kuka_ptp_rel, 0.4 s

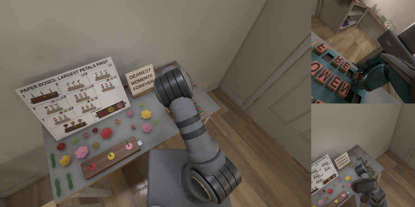R joints -36 51 -33 100 13 74 154, 375 10 43, -2 -4 -100, -91 -41 3, 18, tips 12 23 105, 20 53 106, 5 54 106. Torso joints 579. Base. Head 1 57. Camera 9 160 738, 54 1 -84, 1 -100 0

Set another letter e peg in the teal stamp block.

PTP_REL {A1 -0.55, A2 -1.63, A3 -0.61, A4 0.54, A5 -0.58, A6 1.06, A7 0.07}
GRIP(27.2)
SET_thumb({thumb_x -0.3, thumb_y -5.2, thumb_z 0.2})
SET_index({index_x 0.1, index_y 7.2, index_z 0.2})
SET_middle({middle_x 0.0, middle_y 5.2, middle_z 0.2})
